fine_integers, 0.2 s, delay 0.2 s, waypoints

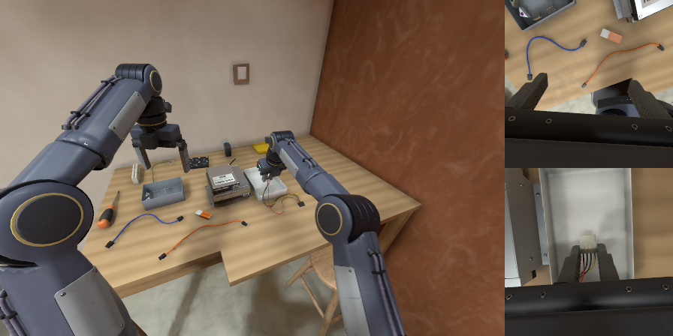R 690 26 63, 33 19 -93, 49 -87 0, 22. L 468 311 242, 0 0 -100, 0 -100 0, 110. Base. Camera 62 12 532, 82 10 -56, 12 -99 0
68956,2595,6260,-28939,-7507,-5641,2178,46850,31115,24228,31408,0,-25,11000,0,0,0

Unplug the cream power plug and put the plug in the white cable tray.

69171,2688,4710,-28934,-7496,-5702,37,46786,31062,24269,31411,-1,-14,11000,29,18,7
